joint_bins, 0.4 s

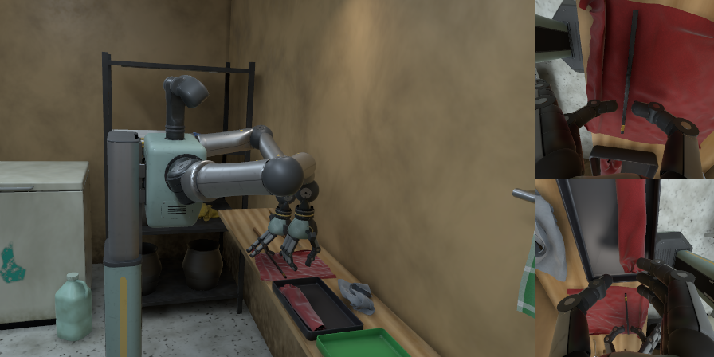R joints 119 60 -112 128 -84 12 -25, 413 -292 117, 0 0 -100, -100 -2 0, 34, tips 0 -27 145, 23 25 147, 0 25 147, -23 25 147. L joints 103 1 -107 99 -71 14 8, 418 -60 41, -8 0 -100, 100 1 -8, 17, tips 0 18 129, 23 -101 131, 0 -17 131, -23 -101 131. Torso joints 710. Base. Camera -113 -1521 691, 30 93 -23, 95 -30 6

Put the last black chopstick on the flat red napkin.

128 128 128 128 128 128 128 70 128 128 128 128 128 128 128 128 128 128 128 128 134 146 124 141 130 129 122 35 128 128 128 128 128 128 128 128 128 128 128 128 128 128 128 128
